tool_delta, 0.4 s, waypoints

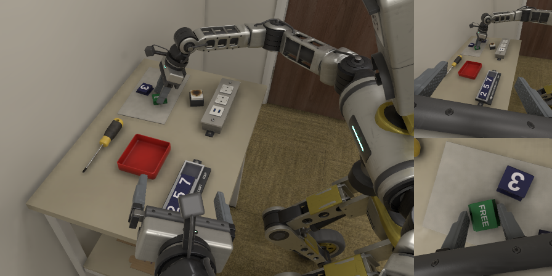R -129 718 879, -42 90 -10, -24 0 97, 47. L -22 431 297, -8 32 95, 95 30 -2, 110. Base. Camera 745, 3 72 69, 100 -4 0

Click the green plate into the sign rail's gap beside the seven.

R499500502500500500476 B500500500
